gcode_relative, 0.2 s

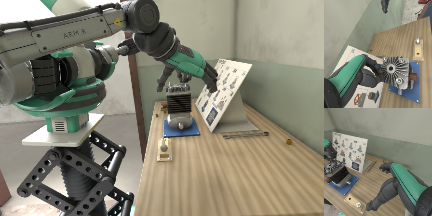R 419 -205 251, -8 57 -82, 99 15 1, 96, tips 15 -17 120, 21 111 121, 4 111 122, -13 112 119, -28 109 99. L 448 127 212, 0 1 -100, -64 77 1, 4, tips 18 -38 124, 24 -55 125, 6 -57 125, -10 -41 58, -21 -40 53. Base. Camera 374 -680 347, -4 95 -30, 100 1 -9

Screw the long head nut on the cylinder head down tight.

T2 G91 G1 X0.6 Y0.5 Z0.5 A0.0 B0.0 C-22.1 S0.0
T2 M100 (thumb) -0.7 5.4 1.4
T2 M100 (index) 0.6 -3.3 0.6
T2 M100 (middle) 0.1 -2.9 0.8
T2 M100 (ring) 0.1 -0.7 -1.2
